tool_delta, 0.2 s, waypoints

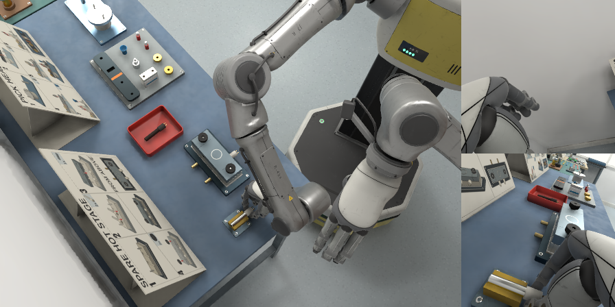R 85 1252 380, -24 95 -19, -62 0 79, 2, tips 16 37 133, 17 61 135, 7 48 73, -11 44 64. L 204 788 225, 0 100 0, 48 0 88, 104, tips 9 10 133, 25 -112 135, 7 -113 135, -11 -113 131. Camera 1280, 2 92 40, 100 -3 0

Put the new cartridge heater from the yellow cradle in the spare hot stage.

R500500500500500500498t504531486i506472486m500500498r500501497 L500500500500500500500
